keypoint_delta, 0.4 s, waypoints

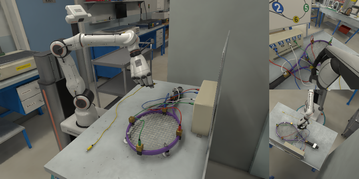R 80 442 951, 35 91 21, 2 22 -98, 0, tips 25 53 154, 26 77 157, 9 64 88, -15 61 79, -31 60 72. Base. Camera 619, -2 44 90, 100 5 0

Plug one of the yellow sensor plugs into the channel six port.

R527504396516497485503499487t502512495i502489494m500500500r500500500l501500500 B500500500
